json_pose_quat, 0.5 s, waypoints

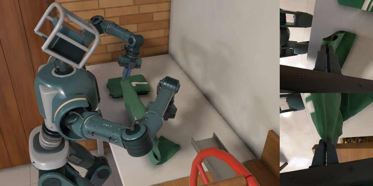R 340 -260 1011, -28 0 -96, 96 1 -28, 4. L 329 170 1009, -29 0 -96, 96 2 -29, 4. Base. Camera -5 -1207 1863, 24 80 -56, 96 -29 -1
{"right": {"position": [0.340, -0.260, 1.011], "rotation": [0.100, -0.695, -0.705, 0.100], "gripper": 0.004}, "left": {"position": [0.329, 0.170, 1.009], "rotation": [0.106, -0.693, -0.705, 0.104], "gripper": 0.004}, "base": [0.000, 0.000, 0.000]}

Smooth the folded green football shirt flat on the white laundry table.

{"right": {"position": [0.341, -0.260, 1.008], "rotation": [0.104, -0.695, -0.704, 0.105], "gripper": 0.005}, "left": {"position": [0.330, 0.170, 1.007], "rotation": [0.110, -0.693, -0.704, 0.109], "gripper": 0.005}, "base": [-0.001, 0.000, 0.000]}
